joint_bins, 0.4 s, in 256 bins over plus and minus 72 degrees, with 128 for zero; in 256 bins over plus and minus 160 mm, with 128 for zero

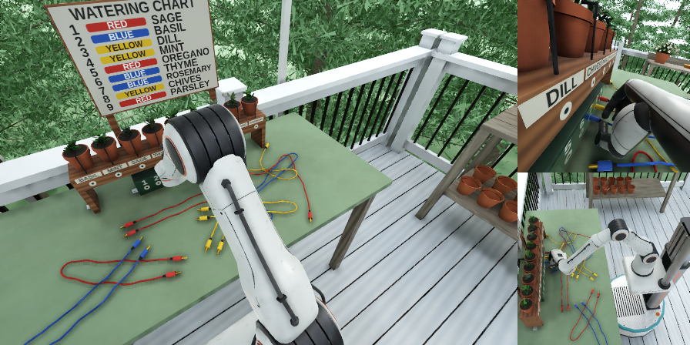R joints -4 37 102 -95 60 145, 738 -134 26, 45 -19 -87, 0 -98 21, 0, tips 24 52 154, 26 81 156, 9 61 100, -14 58 88, -31 56 79. Torso joints 471. Base. Head -33 44. Camera 11 112 721, 61 -39 -69, -54 -84 0

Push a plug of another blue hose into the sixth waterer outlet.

130 114 132 142 134 115 10 128 127 128 128 128 128 128 128 130 128 128 130 129 128 129 128 128 128 128 128 128
